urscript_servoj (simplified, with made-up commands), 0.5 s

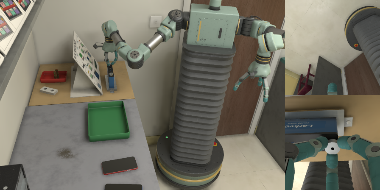R joints 59 28 89 114 47 153 171, 147 -614 116, 1 -2 -100, -98 21 -2, 16, tips 0 -16 146, 14 8 146, -14 7 146. L joints 98 36 -86 91 -126 122 -77, 533 198 258, 0 0 -100, 0 -100 0, 142, tips 0 82 147, 71 -41 147, -71 -41 147. Torso joints 479. Base. Camera 1713 -145 929, -83 -13 -54, -18 98 3
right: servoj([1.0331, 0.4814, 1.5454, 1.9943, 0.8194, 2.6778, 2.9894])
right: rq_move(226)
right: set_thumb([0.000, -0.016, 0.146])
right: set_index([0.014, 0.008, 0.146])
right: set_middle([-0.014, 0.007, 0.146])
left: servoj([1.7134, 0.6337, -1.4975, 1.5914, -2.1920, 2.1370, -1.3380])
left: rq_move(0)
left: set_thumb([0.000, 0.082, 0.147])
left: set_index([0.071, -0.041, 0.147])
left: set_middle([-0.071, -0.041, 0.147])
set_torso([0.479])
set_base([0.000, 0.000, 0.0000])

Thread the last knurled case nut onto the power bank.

right: servoj([1.0656, 0.4848, 1.5548, 1.9921, 0.8608, 2.6035, 2.8198])
right: rq_move(228)
right: set_thumb([0.000, -0.017, 0.146])
right: set_index([0.015, 0.008, 0.146])
right: set_middle([-0.014, 0.008, 0.146])
set_base([0.000, 0.000, 0.0002])
